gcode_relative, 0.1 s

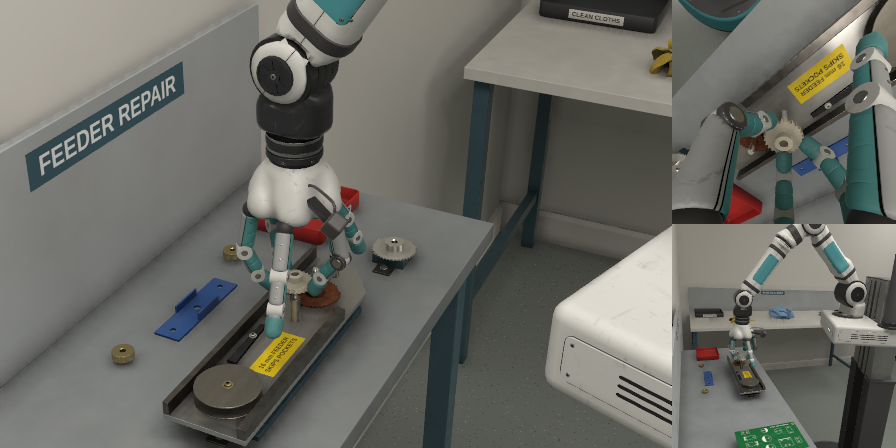R 533 137 93, 0 0 -100, 96 28 0, 32, tips 0 -24 146, 98 -32 141, 14 20 147, -14 19 147, -94 -30 143. Base. Camera -178 808 725, 60 -62 -50, -71 -70 2

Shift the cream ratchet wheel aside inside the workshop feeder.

G91 G1 X0.1 Y0.1 Z-2.6 A0.0 B0.0 C0.0 S17.0
